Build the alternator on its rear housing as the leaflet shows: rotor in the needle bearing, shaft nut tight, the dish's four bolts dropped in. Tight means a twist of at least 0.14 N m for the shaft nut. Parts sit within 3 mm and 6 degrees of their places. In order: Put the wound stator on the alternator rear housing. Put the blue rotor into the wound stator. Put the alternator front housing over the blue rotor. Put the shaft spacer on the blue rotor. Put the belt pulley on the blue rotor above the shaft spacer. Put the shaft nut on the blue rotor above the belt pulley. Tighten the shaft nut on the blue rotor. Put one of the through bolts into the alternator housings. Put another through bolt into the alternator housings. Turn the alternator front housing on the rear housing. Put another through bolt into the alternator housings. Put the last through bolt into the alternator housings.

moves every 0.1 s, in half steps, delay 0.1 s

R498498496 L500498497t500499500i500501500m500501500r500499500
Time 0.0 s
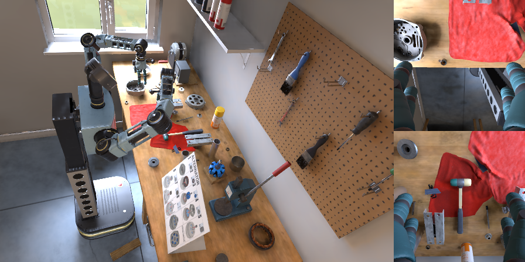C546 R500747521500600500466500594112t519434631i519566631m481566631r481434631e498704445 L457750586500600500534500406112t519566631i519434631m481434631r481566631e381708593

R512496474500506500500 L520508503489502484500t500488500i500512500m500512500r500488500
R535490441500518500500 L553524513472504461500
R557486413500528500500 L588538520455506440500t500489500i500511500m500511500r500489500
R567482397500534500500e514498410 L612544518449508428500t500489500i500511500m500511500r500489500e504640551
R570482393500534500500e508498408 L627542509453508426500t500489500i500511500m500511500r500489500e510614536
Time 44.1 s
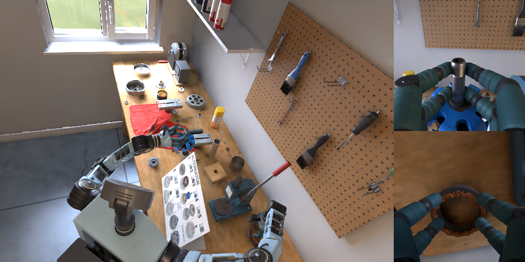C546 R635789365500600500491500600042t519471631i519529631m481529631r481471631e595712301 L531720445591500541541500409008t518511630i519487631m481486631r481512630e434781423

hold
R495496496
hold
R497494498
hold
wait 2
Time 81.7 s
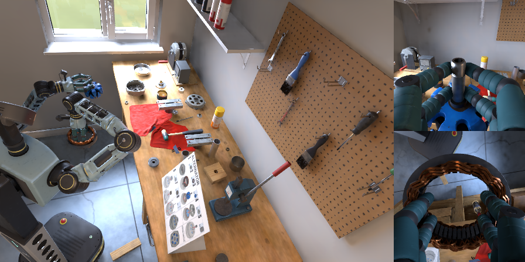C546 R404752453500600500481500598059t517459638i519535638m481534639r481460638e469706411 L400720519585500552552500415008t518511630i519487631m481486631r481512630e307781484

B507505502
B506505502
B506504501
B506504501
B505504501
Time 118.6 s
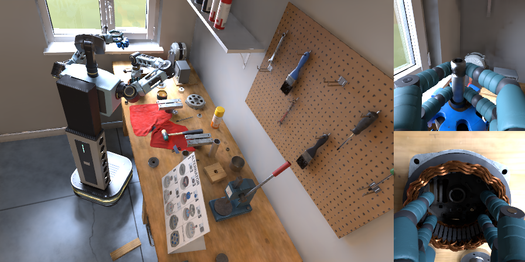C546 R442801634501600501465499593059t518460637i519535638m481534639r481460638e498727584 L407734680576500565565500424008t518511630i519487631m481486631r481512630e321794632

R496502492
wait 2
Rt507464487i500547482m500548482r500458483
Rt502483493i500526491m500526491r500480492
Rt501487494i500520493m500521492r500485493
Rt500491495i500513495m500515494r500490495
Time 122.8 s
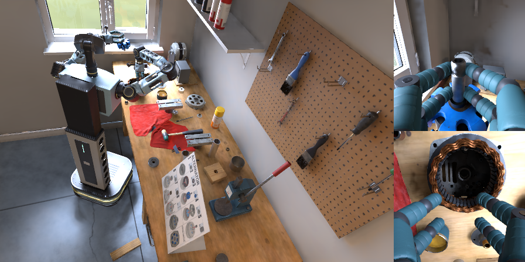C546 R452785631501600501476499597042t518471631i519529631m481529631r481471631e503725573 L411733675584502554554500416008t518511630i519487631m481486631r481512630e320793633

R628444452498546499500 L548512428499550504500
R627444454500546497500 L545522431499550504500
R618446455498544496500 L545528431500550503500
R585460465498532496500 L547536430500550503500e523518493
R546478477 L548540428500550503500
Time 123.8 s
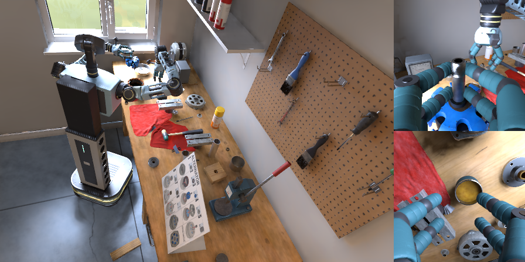C546 R485771620501600500516500599042t518471631i519529631m481529631r481471631e513733550 L433750646599509488487500401008t518511630i519487631m481486631r481512630e327797631

L547584430502548504500
L530562448500534503500
L513532470
hold
hold
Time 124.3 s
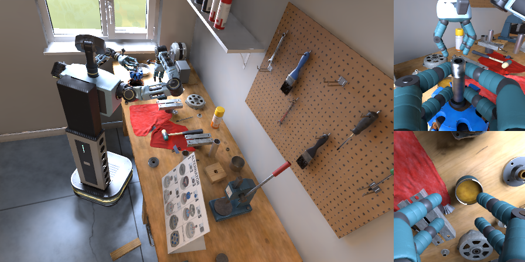C546 R485771620501600500516500599042t518471631i519529631m481529631r481471631e513733550 L442765634591512460460500408008t518511630i519487631m481486631r481512630e334802628

hold
hold
hold
R497498498
R494496498
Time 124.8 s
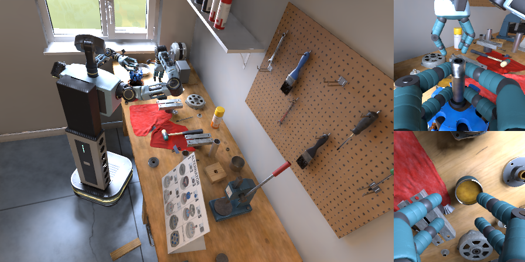C546 R485771620501600500516500599042t518471631i519529631m481529631r481471631e513733550 L442766634591513460459500409008t518511630i519487631m481486631r481512630e334802628

hold
R494496498
L495490496
hold
hold
R498498493507472498500t500490500i500511500m500511500r500489500e505516496
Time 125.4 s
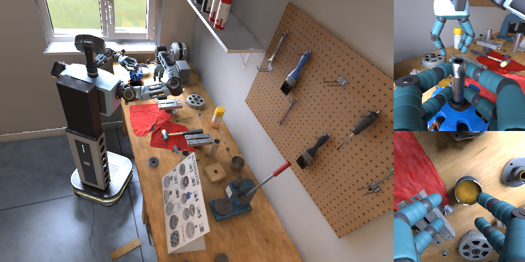C546 R484771620501600500516500599042t518471631i519529631m481529631r481471631e513733551 L442766633591513460459500409008t518511630i519487631m481486631r481512630e334802628

R499500489512444494500
R498500486518422493500t500491500
R499500484518414493500
R499498484518412493500
R499500484518412493500
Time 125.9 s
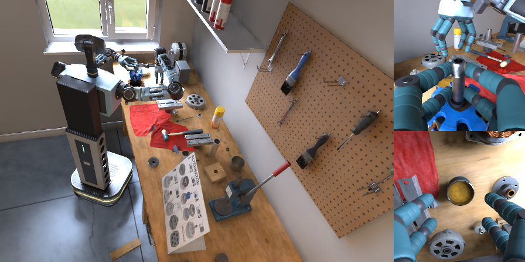C546 R485771619502599510473491596062t518461631i519539631m481539631r481461631e515738547 L442766633591512459459500409008t518511630i519487631m481486631r481512630e335802628

R498500486518412493500
R500500487518412493500
R500498487518412493500
R501500486518412493500
R501500486518412493500
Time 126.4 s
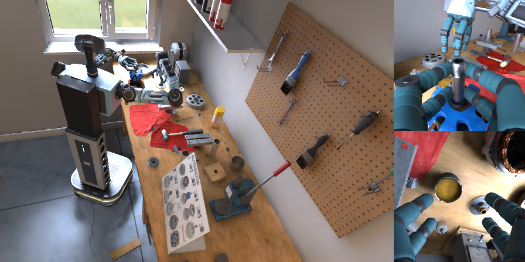C546 R486772617496597523422483560063t518461631i519540631m481539631r481461631e516746539 L442766633591512460459500409008t518511630i519487631m481486631r481512630e335802628

R501500486518412493500
R500500487518410493500
R500500487519410492500
R500500487519412492500
R500500487519412492500
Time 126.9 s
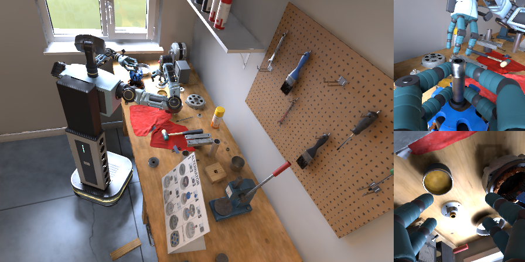C546 R486772615483594529402483499063t518461631i519540631m481539631r481461631e516754534 L442766633591512460459500409008t518511630i519487631m481486631r481512630e335802628

R501500488518412493500
R501500488518412493500
R501500488518412493500
R501500488519412495500
R500498487519412495500
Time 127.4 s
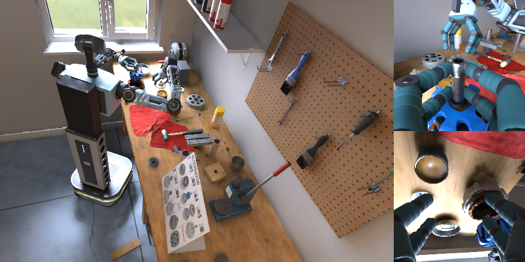C546 R487773613470592526421491439063t518461631i519540631m481539631r481461631e516757532 L442766633591512460459500409008t518511630i519487631m481486631r481512630e335802628

R501498488518416493500
R499498492514440495500
R498498493508466496500
hold
hold
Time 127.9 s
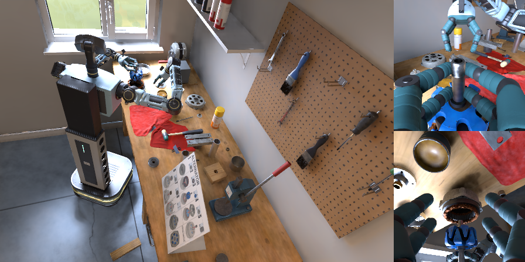C546 R487773612462591519456500410063t518461631i519540631m481539631r481461631e516757533 L442766634591512460459500409008t518511630i519487631m481486631r481512630e334802628

hold
hold
L495514496
L494536495500500497500
L494554495
L494554495
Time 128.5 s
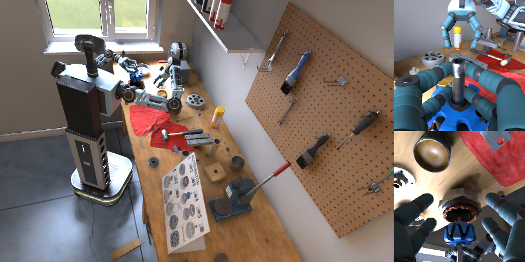C546 R487773612462591519456500410063t518461631i519540631m481539631r481461631e516757533 L441770633591512460459500409008t518511630i519487631m481486631r481512630e334804627

L495548496
L495542496
L495536496
L495534496
L495534496
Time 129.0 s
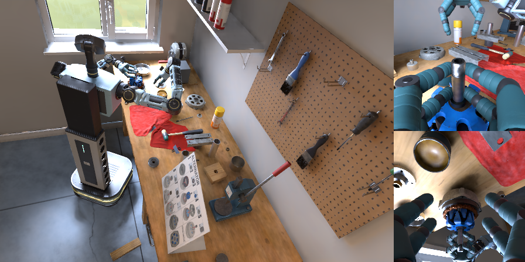C546 R487773612462591519456500410063t518461631i519540631m481539631r481461631e516757533 L441781633591512460459500409008t518511630i519487631m481486631r481512630e331808622

L495530496
L495520496
hold
L497496498
hold
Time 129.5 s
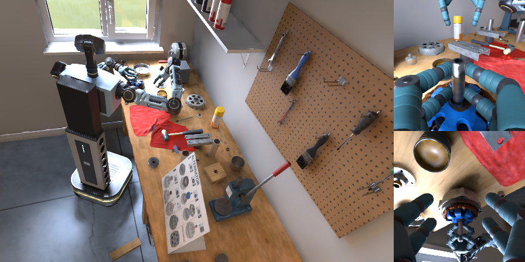C546 R487773612462591519456500410063t518461631i519540631m481539631r481461631e516757533 L441787633591512460459500409008t518511630i519487631m481486631r481512630e330810619

hold
hold
L495496496
L495502496
L497506498
L498506496
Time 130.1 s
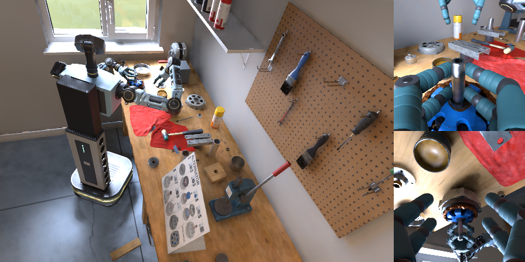C546 R487773612462591519456500410063t518461631i519540631m481539631r481461631e516757533 L441788633591512460459500409008t518511630i519487631m481486631r481512630e330810619

L498502496
hold
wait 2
L497498498t500488494i500519491m500520491r500482491
Lt500499500i500499500m500501500r500501500
Lt500502500i500498500m500498500r500502500
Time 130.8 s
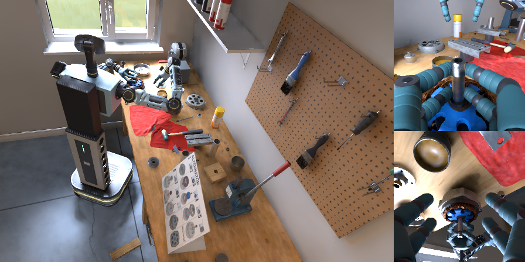C546 R487773611462591519456500410063t518461631i519540631m481539631r481461631e516757533 L441790633591512460459500409009t518512630i519486631m481486631r481512630e330811618

Lt500504500i500496500m500496500r500504500
Lt500511500i500490500m500490500r500510500
Lt500519500i500483499m500483499r500517500
Lt500515501i500487500m500487500r500514501
Lt501508500m500493500r500509500
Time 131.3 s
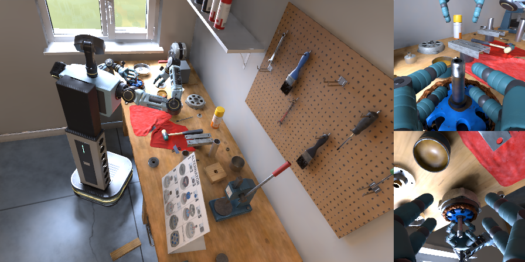C546 R487773611462591519456500410063t518461631i519540631m481539631r481461631e516757533 L441790633591511460459501409036t518526631i519474631m481473631r481525631e330811618

Li500498500
R497498498
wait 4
L488494503
L470486510
L455470516
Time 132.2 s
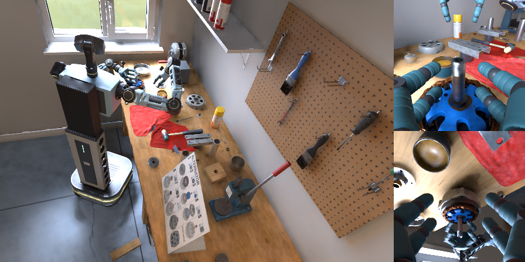C546 R487773611462591519456500410063t518461631i519540631m481539631r481461631e516757533 L441790633591511460459500409045t519530631i519469631m481469631r481530631e330811618

L447452520
L450432522500498500500
L458416525500492500500
L458422541500474497500
L449446566499448494500e447498487
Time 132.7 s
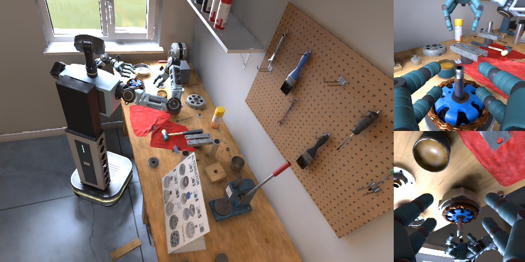C546 R487773611462591519456500410063t518461631i519540631m481539631r481461631e516757533 L432780638591512461461500408045t519530631i519469631m481469631r481530631e325808621

L440472590500426490500
L432488604501414488500
L431492609501410488500
L434494608503408490500e467526444
L436492609504406488500e513546437
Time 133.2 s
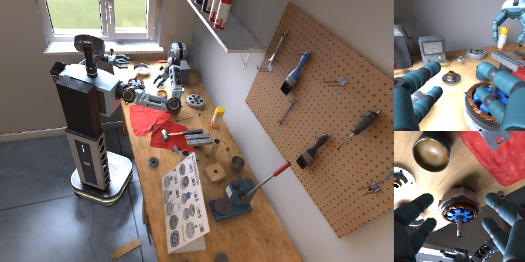C546 R487773611462591519456500410063t518461631i519540631m481539631r481461631e516757533 L421773657599507507507501400045t519530631i519469631m481469631r481530631e312808616

L436492609503406487500e563564428
L443494593501420488500e580558436
L462498559501446493500e563540455
L479500527e537520475
hold
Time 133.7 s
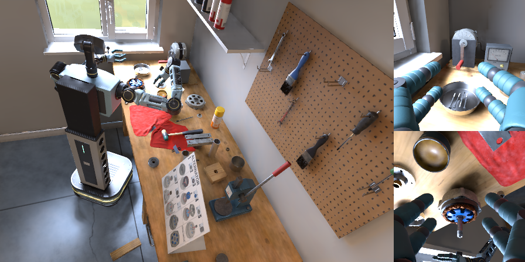C546 R487773611462591519456500410063t518461631i519540631m481539631r481461631e516757533 L409771678580500560560500420045t519530631i519469631m481469631r481531631e319817605

hold
hold
hold
R498498499
R500498500500502500500
R504500501497506500500
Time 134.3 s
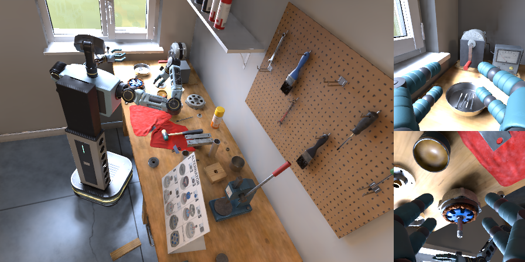C546 R487773611462591519456500410063t518461631i519540631m481539631r481461631e516757533 L409772679577500564564500423045t519530631i519469631m481469631r481531631e321818603

R508500503497510500500
R510500503497512500500
R514500505496514499500
R518502506496518499500e502504507 Le502500501
R521502509493522499500e501504508 Le502500501
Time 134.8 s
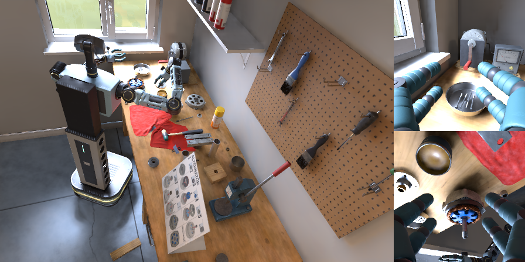C546 R489773612463591520450498413063t518461631i519540631m481539631r481461631e516756533 L409772679577500564564500423045t519530631i519469631m481469631r481531631e321818603

R524502511493526499500e503506510 Le502500501
R529504512493528499500e501502508
R531504512493530499500e502498507
R536504513491534498500e503500510
R537504514490536500500e503500510
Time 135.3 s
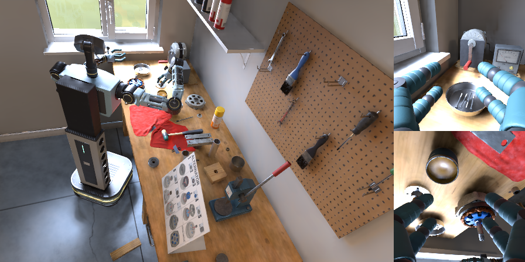C546 R495774615466592521436494424063t518461631i519540631m481539631r481461631e516757534 L409772679577500564564500423045t519530631i519469631m481469631r481531631e321819603

R540504513488538499500e501498511 Le498494496
R541506512488540499500e504498511
R543504510490542497500e501496511 Le500502500
R545504510488544496500e501494508 Le502504501
R547502508488544496500e504494511
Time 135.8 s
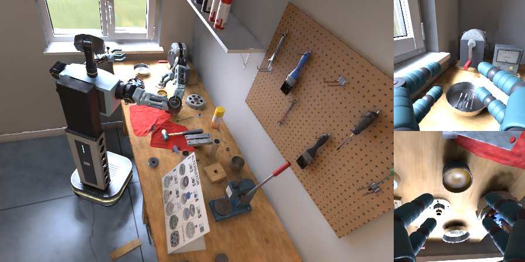C546 R504775618472594522418489444063t518461631i519540631m481539631r481461631e516757537 L409772679577500564564500423045t519530631i519469631m481469631r481531631e321818603

R551502506489546494500e501492511 Le500500500
R552502505489546494500e501492508 Le500500500
R554500502489548494500e501490508 Le502504501
R555498497489548494500e500492510
R555498494489548494500e501490506 Le502502501
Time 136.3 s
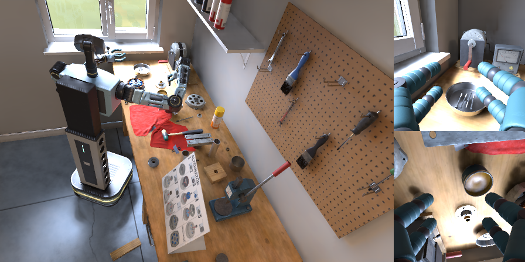C546 R515776619482596521404488475063t518461631i519540631m481539631r481461631e517755539 L409772679577500564564500423045t519530631i519469631m481469631r481531631e321818603

R556498493491548493500e498490506
R556496490491548493500e500488503 Le500500500
R555496487492548491500e498490503
R552494485493546492500e499490502
R550494481493544492500e499494502
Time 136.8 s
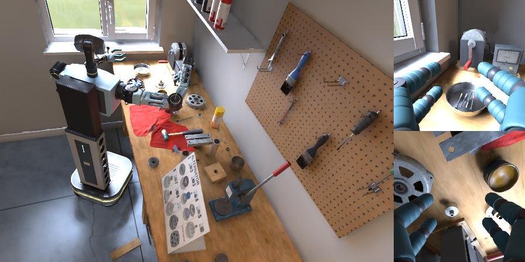C546 R528776618493598519401491509063t518461631i519540631m481539631r481461631e517753539 L409772679577500564564500423045t519530631i519469631m481469631r481531631e321818603

R549494480493542492500e498488499 Le500500500
R546494480495540494500e497490500
R542494479495536494500e498490499
R539494479496534495500e498494499
R533496480496530495500e498494499
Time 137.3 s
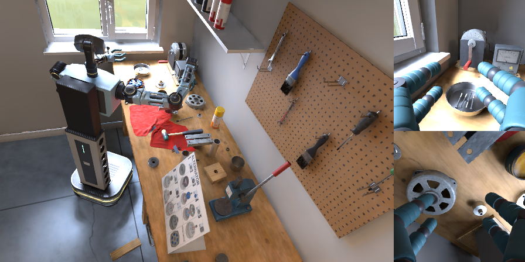C546 R538775614502599515408496538063t518461631i519540631m481539631r481461631e517751539 L409772679577500564564500423045t519530631i519469631m481469631r481531631e321818603

R527496481496526495500e498496499
R522496484498522496500e498492499 Le500502500
R518496486497518498500
R513496490498512499500
R507498491498508499500
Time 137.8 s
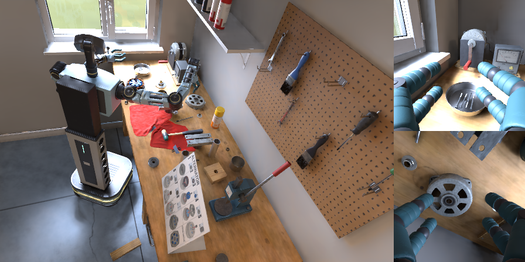C546 R545775611507599512416499555063t518461631i519540631m481539631r481461631e516750538 L409772679577500564564500423045t519530631i519469631m481469631r481531631e321818602

hold
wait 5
R497498500
hold
hold
hold
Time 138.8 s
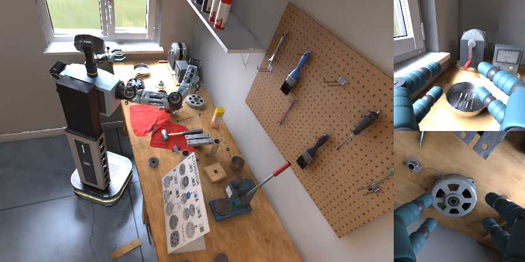C546 R546775610508599511418500558063t518461631i519540631m481539631r481461631e516750538 L409772679577500564564500423045t519530631i519469631m481469631r481531631e321818603

R507512501494472501500
R518528503490442500500
R525540507486420502500
R529544508486412502500
R529546508489410501500
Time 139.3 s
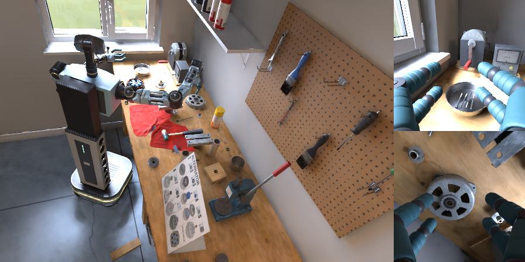C546 R549779611504600507405501530063t518461631i519540631m481539631r481461631e517749540 L409772679577500564564500423045t519530631i519469631m481469631r481531631e321818603

R529546508490408500500
R529546508492408501500
R528544506492414501500
R519532505496438499500
R509518502497466498500
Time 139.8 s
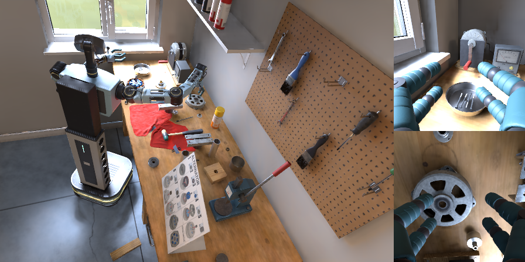C546 R555789613499600501405499467063t518461631i519540631m481539631r481461631e517748547 L409772679577500564564500423045t519530631i519469631m481469631r481531631e321818602

hold
R498498499
hold
hold
B500496500
B501485501
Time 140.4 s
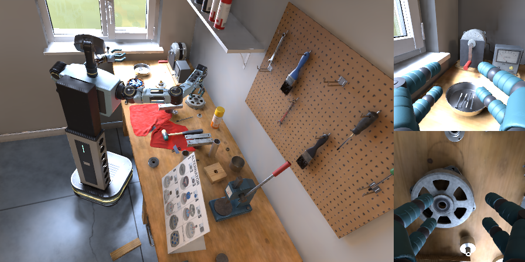C546 R556791613500600500409500458063t518461631i519540631m481539631r481461631e517748549 L409772679577500564564500423045t519530631i519469631m481469631r481531631e321818602

B502472502
B503466503
B503471502
B502484501
hold
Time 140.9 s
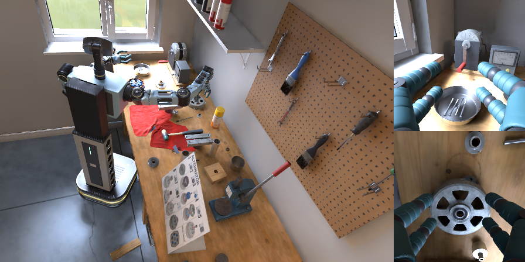C546 R570792612500600500409499458063t518461631i519540631m481539631r481461631e529748547 L422772677577500564564500423045t519530631i519469631m481469631r481531631e333818600

hold
hold
hold
hold
hold
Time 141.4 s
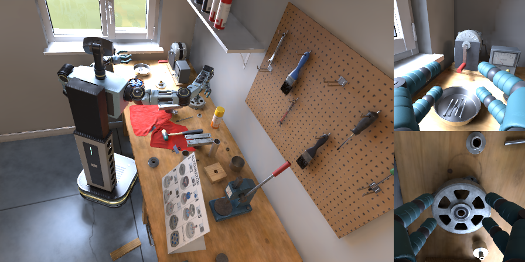C546 R569790612500600500409500458063t518461631i519540631m481539631r481461631e530748547 L420772677577500564564500423045t519530631i519469631m481469631r481531631e334818600

hold
hold
R482516517
R473536535500502500500
R464552550500504500500
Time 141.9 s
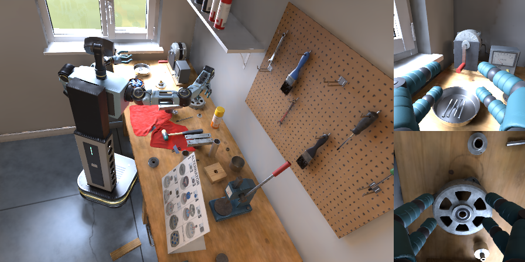C546 R569791613500600500409500458063t518461631i519540631m481539631r481461631e530748548 L421772677577500564564500423045t519530631i519469631m481469631r481531631e334818600

R458556554
R460560548
R466562537503502500500 L497498498
R478562521
R488560509
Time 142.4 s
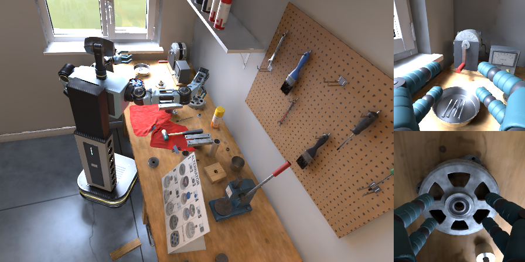C546 R562803623500600499409500460063t518461631i519540631m481539631r481461631e530749553 L421772677577500564564500423045t519530631i519469631m481469631r481531631e334818600

R496550502
R497536500
R498520499
hold
hold
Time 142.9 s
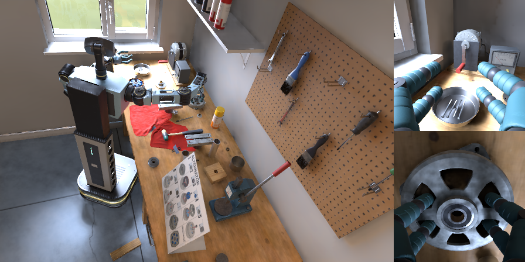C546 R561813624500600500408500460063t518460631i519539631m481539631r481460631e530751554 L421772677577500564564500423045t519530631i519469631m481469631r481531631e335818600

hold
Rt500506500i500494500m500494500r500506500
Rt500502500i500496500m500496500r500504500
R497498498t500511499i500483498m500483498r500517498
Rt500520496i500470492m500471492r500530492
Rt500526493i500462487m500462487r500539487
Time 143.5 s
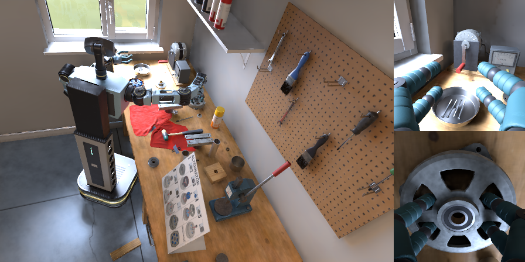C546 R561814624500600500408500460054t518464631i519534631m481534631r481464631e530752554 L421772677577500564564500423045t519530631i519469631m481469631r481531631e335818600

Rm500464487
Rt500519494i500469488m500466487r500536487
Rt499512497i500480493m500479493r500526492
Rt499508498i500486496m500485496r500521494
Rt499506499i500491498m500489498r500517496
Rt499504500i500493499m500492499r500514497
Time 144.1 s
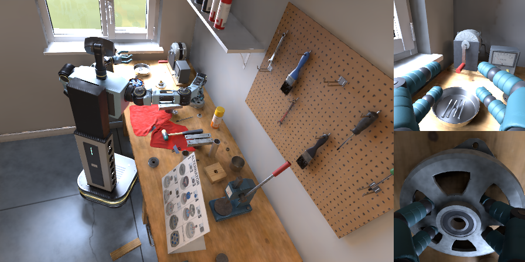C546 R561814624500600501408501460036t519472629i519524629m481525629r481471630e530752554 L421772677577500564564500423045t519530631i519469631m481469631r481531631e335818600

Rt499503500i500494499m500493499r500512498
Ri500494499r500511498
R497494498t500503500i500495499m500492498
Rr500511498
Rm500493499
hold
Rr500510498
Rt499502499
Ri501495499
R497488498i501496499 L477500507500494500500
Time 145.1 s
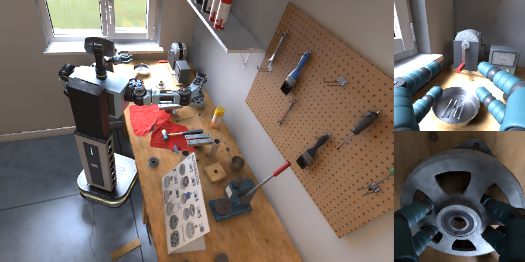C546 R561814624500600500408500460038t519471630i519526630m481527630r481470630e530752554 L421772677577500564564500423045t519530631i519469631m481469631r481531631e335818600

R497476498t499503500i501495499m501492498r501511498 L442500526500486500500
R497458498t499505499i501492498m501490497r501513497 L407500542500476500500
R496444499i501491498m501489497r501514497 L386498553501472498500
R487426500498496499500i501492498m501490498r501514497 L380498557501470498500
R474414505498492499500i501493498m501491498r501513497e496474505 L379498558500468500500
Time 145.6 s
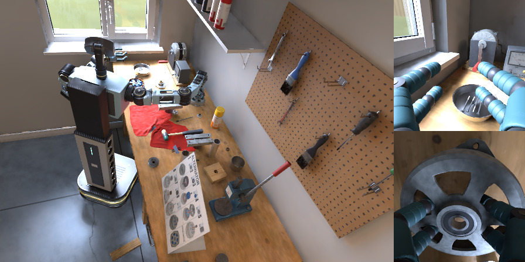C546 R561807624500600501408500460038t519471630i519525630m481527630r481470630e530751553 L407772684568500573573500432045t519530631i519469631m481469631r481531631e330818598

R447406512500482500500 L379500558500468500500
R420406519500470500500 L378500557500466500500
R397408522500464500500t500503500i501494499r501512498 L399500546500472500500
R382412522500462500500 L432500529
R374418519499464502500
